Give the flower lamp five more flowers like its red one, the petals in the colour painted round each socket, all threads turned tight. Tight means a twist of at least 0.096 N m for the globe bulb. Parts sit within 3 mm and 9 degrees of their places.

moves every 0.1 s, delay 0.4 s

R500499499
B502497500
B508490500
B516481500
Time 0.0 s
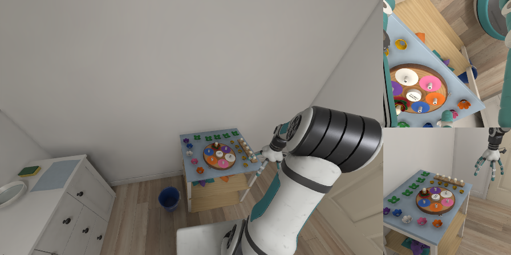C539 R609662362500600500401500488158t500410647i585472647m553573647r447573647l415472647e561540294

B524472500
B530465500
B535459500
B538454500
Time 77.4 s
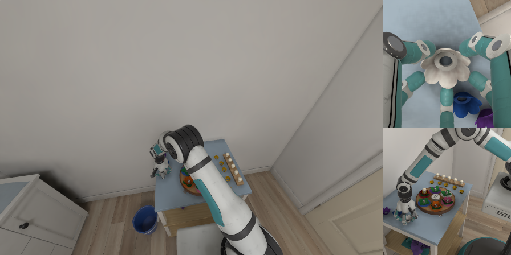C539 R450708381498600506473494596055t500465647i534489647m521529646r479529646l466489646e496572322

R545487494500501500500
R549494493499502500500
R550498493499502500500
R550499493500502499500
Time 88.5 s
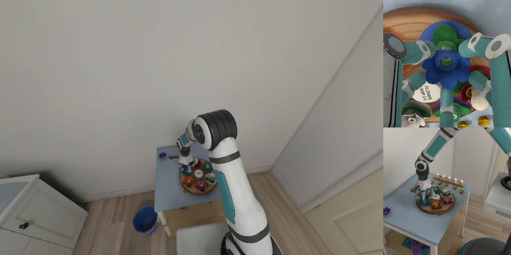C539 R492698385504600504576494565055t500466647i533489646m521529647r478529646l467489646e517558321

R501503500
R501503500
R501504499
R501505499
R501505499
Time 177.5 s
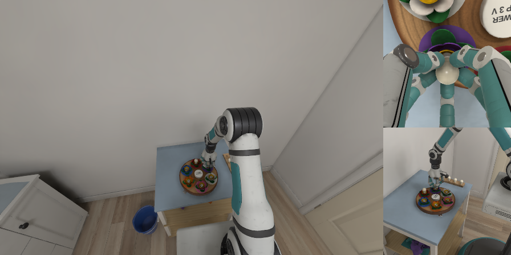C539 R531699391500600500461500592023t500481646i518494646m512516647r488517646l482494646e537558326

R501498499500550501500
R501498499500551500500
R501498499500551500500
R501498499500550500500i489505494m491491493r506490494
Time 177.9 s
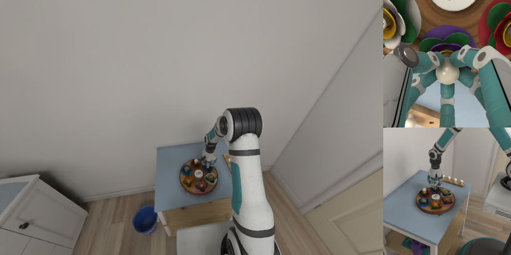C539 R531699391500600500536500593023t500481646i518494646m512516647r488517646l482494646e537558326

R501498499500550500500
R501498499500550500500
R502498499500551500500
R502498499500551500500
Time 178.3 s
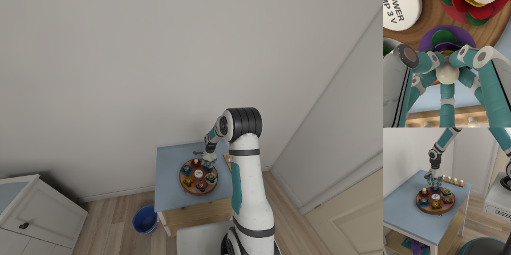C539 R531700391500600500591500541023t500481646i518494646m512516647r488517646l482493646e537558326

R501498499500550500500
R501498499500550500500
R501498499500550500500
R501498499500547500500
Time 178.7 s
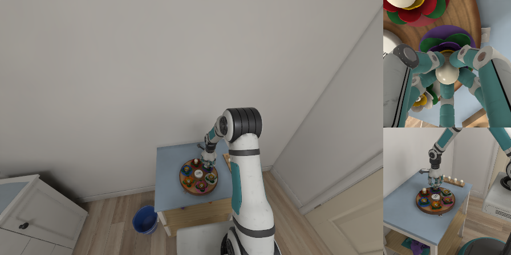C539 R531700391500600500594500465023t500481646i518494646m512516646r488516646l482493646e537558326

R501498499500529500500
R501498499500510500500
hold
hold
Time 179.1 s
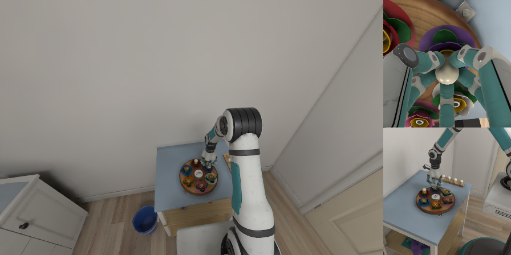C539 R531700392500600500544500410023t500481646i518494646m512516646r488516646l482493646e537558326

R501498499500499500500t500505498i492504496m494493496r505493496l509504496
R501498499500498500500t500502500i497501499m498498499r502497499l503501499
R501498499500497500500t500499500i501500500m501500500r500501500l499500500
R501498499500493500500
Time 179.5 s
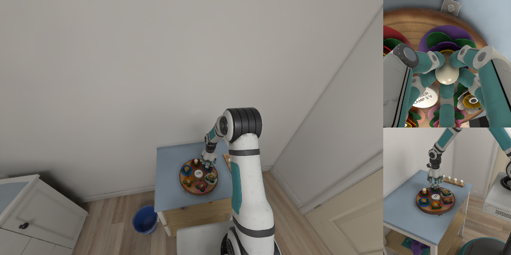C539 R531700392500600500527500404023t500481646i518494646m512516646r488516646l482493646e537558326

R501499499500477500500t500499499m500500499r500501499
R500499499500459500500i501500499m500501499l500500499
R500499499500451500500t500497500i503499500m502503500r498502500l497499500
R501499499500450500500t500497500i503498500l497499500
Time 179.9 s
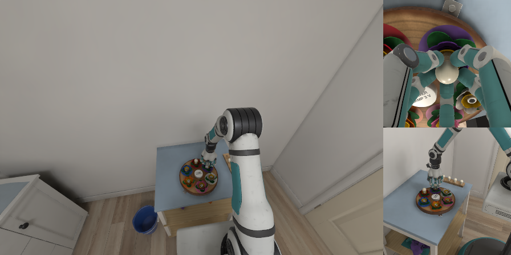C539 R531699392500600500533500406026t500479646i519494647m513517647r487517647l480492647e537558326

R501499499500450500500t500498500m502502500r499501500
R501499499500450500500t500499500i502499500r500501500l498500500
R500499499500450501500
R500499499500450501500
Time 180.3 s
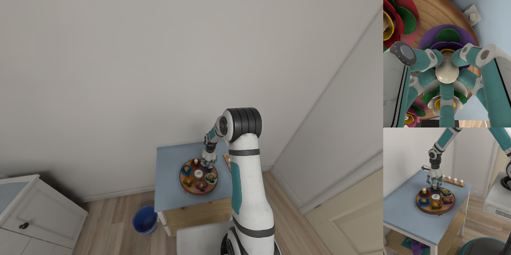C539 R531699392500600500586500448031t500477646i522493646m514519646r486519646l478492647e537558326

R501499499501450500500t500499500
R501499499501450500500
R501499499500450500500
R501499499500450500500
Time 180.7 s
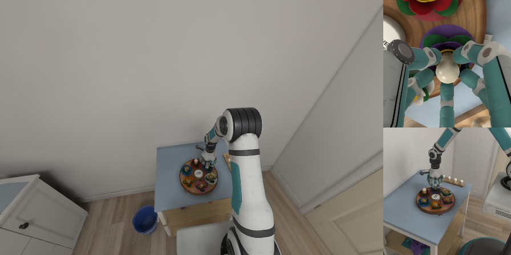C539 R531699391500600500597500523033t500476646i523492646m515520646r486520646l476491647e537558326

R501500499500450500500t500500501l500501500
R501499499500450500500
R501499499500450500500r499501500
R501499499500450500500
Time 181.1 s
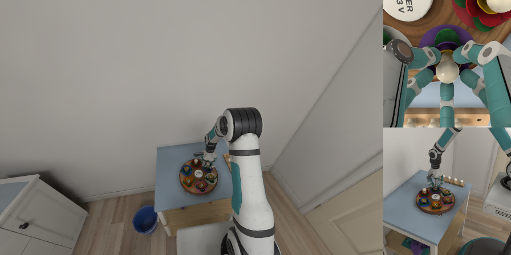C539 R531699391500600500554500584033t500475646i524492646m515520646r486520646l476491647e537558326

R501499499500450500500
R501499499500450500500
R501499499500450500500
R501499499500450500500
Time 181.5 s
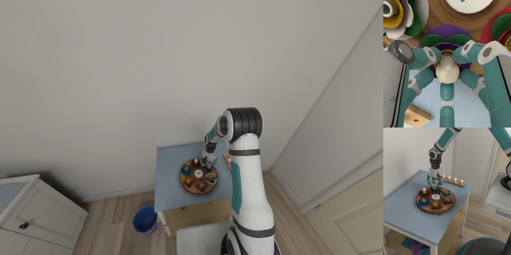C539 R531699391500600500480500598034t500475647i524492646m515520646r485520646l476492647e537558326

R501499500501450500500
R501499500501450500500
R501499499500450500500
R501499499500450500500
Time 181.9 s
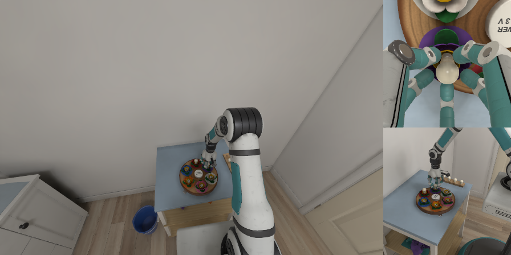C539 R531699391500600500418500557034t500475647i524492646m515520646r485521646l476492647e537558326

R501500500500450500500
R501499500500454500500
R500499499500471500500
hold
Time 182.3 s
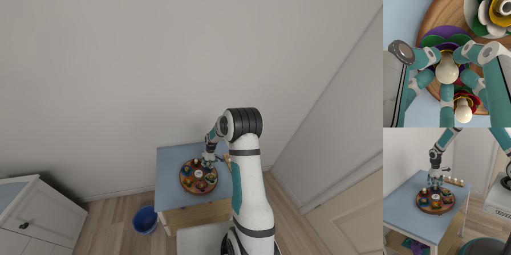C539 R531699391500600500401500483034t500475647i524492646m515520646r485521646l476492647e537558326

hold
hold
Rt500504500i497501501m498498501r502498501l504501500
Rt500506500i496502501m497497501r504495501l505502500
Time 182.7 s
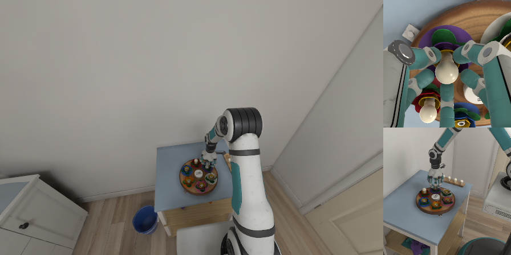C539 R531699391500600500419500442034t500475647i524492646m515520646r485521646l476492647e537558326

Rt500506500i495502500m497496500r503496500l505502500
Rt500506499i494502499m496495499r504495499l506502499
Rt500503498i496501498m498497498r502497498l504501498
R501499499t500505497i493502496m496494496r505493496l508502496
Rt500506496i492503495m495493495r506492495l509503495
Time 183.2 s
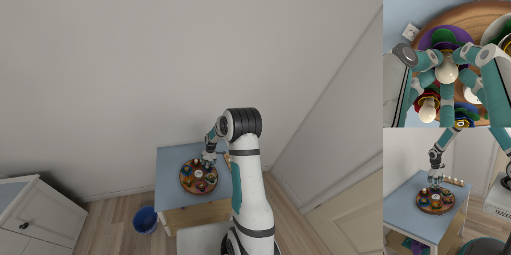C539 R531699391500600500418500442026t500480647i520494647m513517647r487518647l480494647e537558326

hold
R501498499501511500500
R501498499500532500500i493502497r505492496
R501498499500546500500
R501498499500550500500
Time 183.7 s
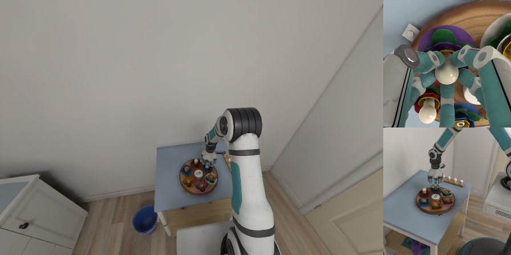C539 R531700391500600500418500442024t500481646i518494646m512516646r488517647l481494647e537559326

R501498499500550500500t500507497i491503496m494492496r505490495l511502495
R501498499500550500500i490504495m493492495r506489494l512503494
R501498499500551500500t500508496i489504494m492491494l512503493
R501498499500551500500
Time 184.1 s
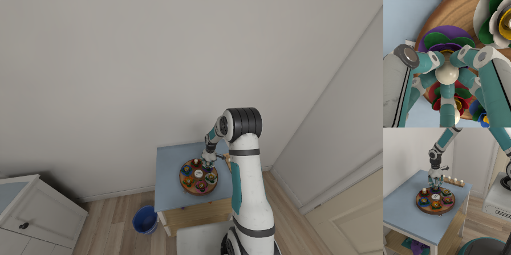C539 R531700391500600500400500500024t500481646i518494646m512516646r488517647l481494647e537558326

R501498499500550500500
R501498499500550500500
R501498499500551501500
R501498499500551501500
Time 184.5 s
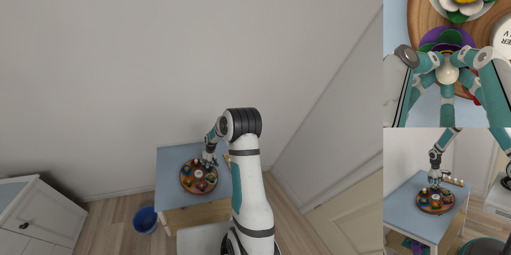C539 R531700391500600500428500570023t500481646i518494646m512516646r489517647l481494646e537558326

R501498499500550500500
R501498499500550500500
R501498499500550500500
R501498499500550500500
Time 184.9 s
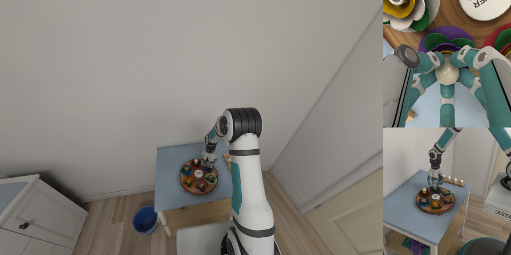C539 R531700391499600500498500600023t500481646i518494646m512516646r489517647l481494646e537558326

R501498499500551500500
R501498499500551500500
R501498499500550500500
R501498499500550500500
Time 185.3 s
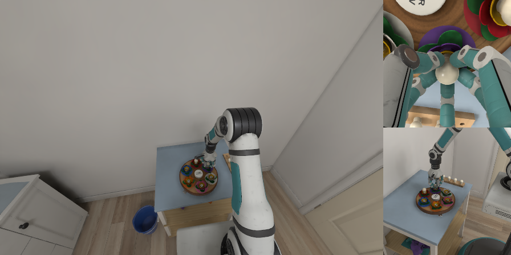C539 R531700391500600500568500573023t500481646i518494646m512516646r489516647l481494646e537558326

R501498499500551500500
R501498499500551500500r506488493l512502494
R501498499500550501500
R501498499500550501500
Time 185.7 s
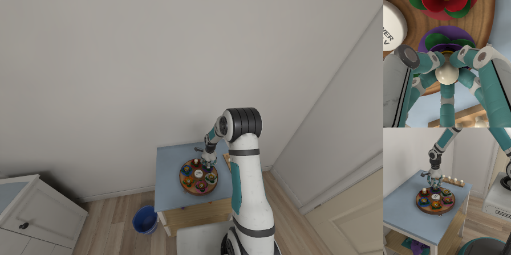C539 R531700391500600500600500505023t500481646i518494646m512516646r489516647l481494646e537559326

R501498499500550500500m492492495l512503494
R501498499500550500500
R501498499500539500500
R501498499500519500500
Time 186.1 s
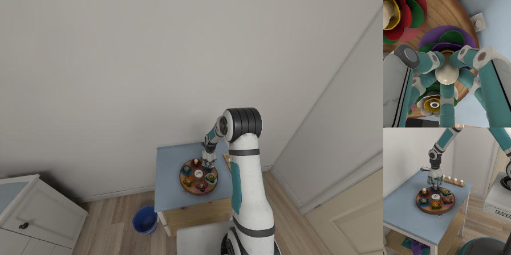C539 R531700392499600500574501433023t500481646i518494646m512516646r488516646l482494646e537559326

Rt500507497i492503496m494494496r505491495l510503495
Rt500506497i494503497m495496497r504492496l509502496
hold
hold
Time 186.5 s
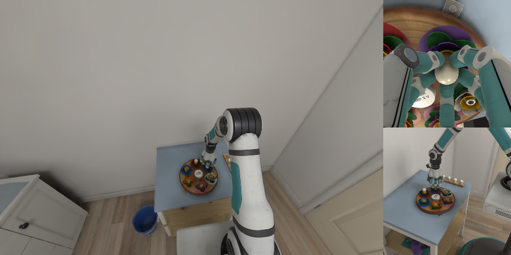C539 R531700392500600500529500404023t500481646i518494646m511516646r488516646l481494646e537559327

hold
R501497499
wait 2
R501497499500499500500t500505498i495502498m496496498r503494497l507502497
Rt500502499i498501499m499499499r501498499l502501499
R501498499500498500500t500499500i501500500m500501500r500501500l499500500
R501498499500493500500
R501498498500476500500t500499500m501501500r500501500
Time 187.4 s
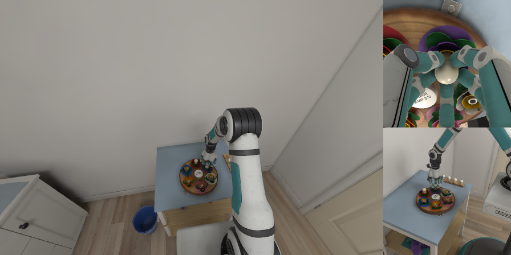C539 R531700391500600500529500404023t500481646i518494646m511516646r488516647l481493647e537559326

R500498499500458500500i501500500r500501500l500500499
R500499499500450500500t500497500i503499500m502502500r498502500l497499500
R501500499500448500500t500497499i504498499r498502499l496499499
R501500499500448500500i503499500r498502500l497499500
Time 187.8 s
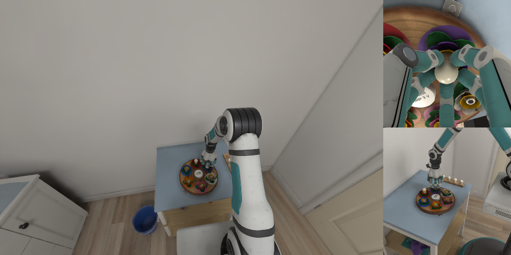C539 R531700392500600500539500408027t500479647i520494647m512517646r487517647l479493647e537558326

R501499499500449500500t500499500i502499500m501501500
R500499499500449501500m501501500
R501499499500448501500r500501500l500501500
R501499499500448500500m501501500
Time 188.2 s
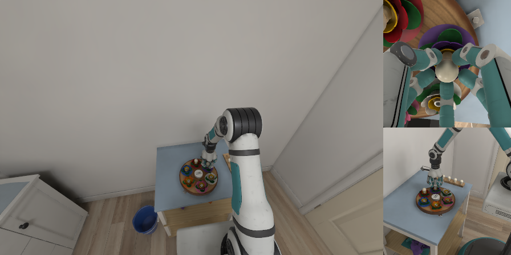C539 R531700391500600500592500460031t500476646i523493646m513519646r486519646l477492646e537558326

R501499499500448500500
R501499499500449500500
R501499499500449500500
R501499499500448500500
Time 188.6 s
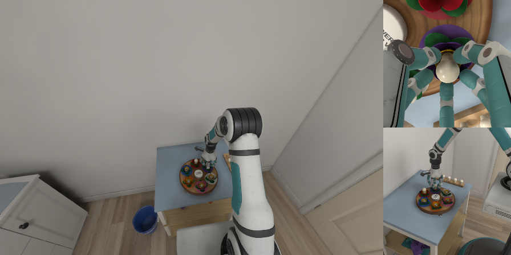C539 R531700391500600500593500537034t500475647i524493647m514520646r485520647l476492647e537558326

R501499499501448500500
R501499499501449500500
R501499499500449500500
R501499499500448500500
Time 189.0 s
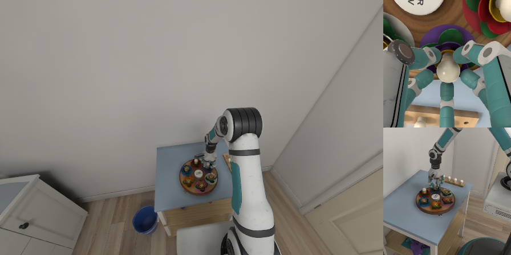C539 R531700391500600500539500592034t500475647i524492647m515520646r485520647l476492647e537558326

R501499499500448500500
R501499499500449500500
R501499500500449500500
R501499500500448500500
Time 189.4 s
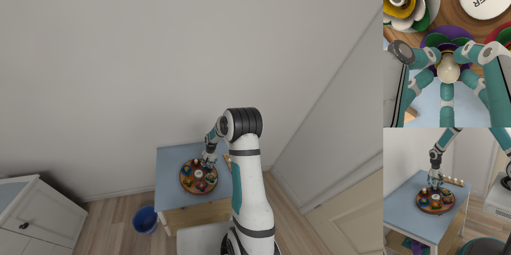C539 R531700391500600500461500592034t500475647i524492647m515520646r485520647l476492647e537558326

R501499499500448500500
R500499499501449500500
R500499500501449500500
R501499500500450500500
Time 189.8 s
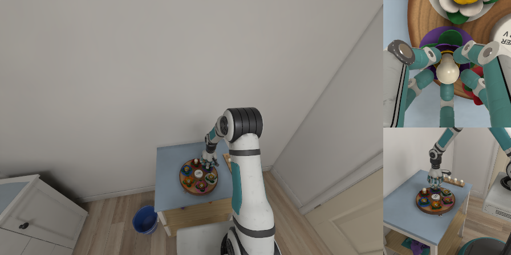C539 R531700391500600500407500537034t500475647i524492647m515520646r485520647l476492647e537558326

R501500499500466500500
R501500499500487500500
hold
hold
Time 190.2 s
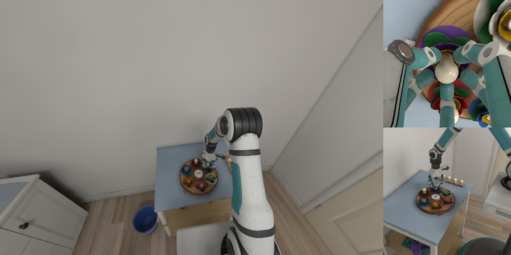C539 R531699392500600500408500460034t500475647i524492647m515520646r485520647l476492647e537558326

hold
hold
hold
hold
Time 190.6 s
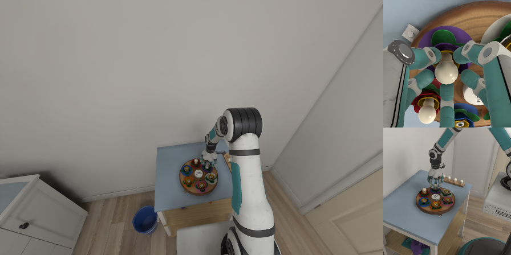C539 R531700391500600500418500442034t500475647i524492647m515520646r485520647l476492647e537559326

Rt500503500i497501500m499498500r502498500l503501500
Rt500505500i495501500m497496500r503496500l505501500
Rt500505500r503496500l505501500
Rt500505500i495501500m497496500r503495500l505501500
Rt500505500i495502500m497496500r500499500l501500500
Rt500502499i499501499m499499499r502497498l503501498
R501500499t500504497i495502497m496495497r505493496l507503496
Rt500506496i492502495m495492495r507490494l511504495
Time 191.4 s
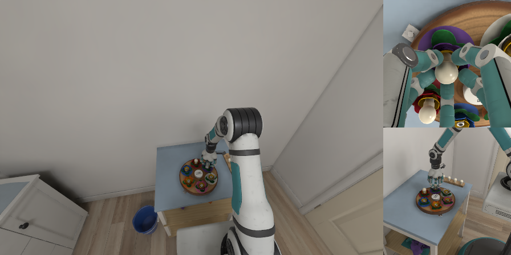C539 R531700391500600500418500442027t500480647i520493647m513517647r487518647l479493647e537558326

R501499499500508500500l510503496
R501499499500528500500i493502496m495493496l509503496
R501499499500544500500
R501499499500550500500t500507497i492503496m493493495r506490495l510503495
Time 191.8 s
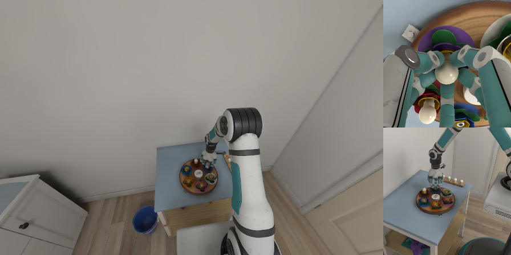C539 R531700391500600500418500442024t500481646i518494646m512516647r488517647l481494647e537559327

R501499499500551500500t500508496i491504495m493492494r507489494l511503494
R501499499500551500500i490504495m492491494r507488494l512504494
R501499499500551500500t500508496r507488493
R501499499500551500500
